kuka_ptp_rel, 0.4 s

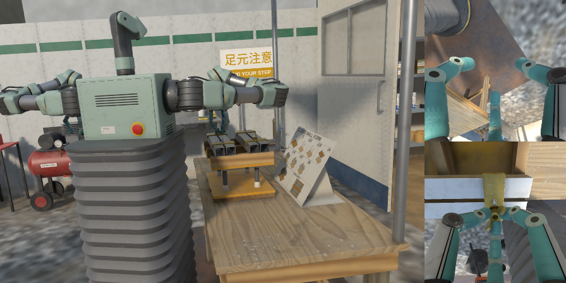R joints 80 54 -65 127 -136 139 33, 379 -253 284, -3 -1 -100, -97 23 3, 12, tips 0 -15 146, 13 7 146, -10 6 146. L joints 89 82 -71 121 -130 133 90, 349 423 314, 0 0 -100, -15 99 0, 68, tips 0 42 147, 36 -21 147, -36 -21 147. Torso joints 427. Base. Camera -1031 -499 537, 96 20 -21, 19 -98 -7

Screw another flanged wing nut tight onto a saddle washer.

R: PTP_REL {A1 -0.75, A2 0.23, A3 0.08, A4 0.22, A5 -0.39, A6 -0.71, A7 0.20}
R: GRIP(0.0)
L: GRIP(68.0)
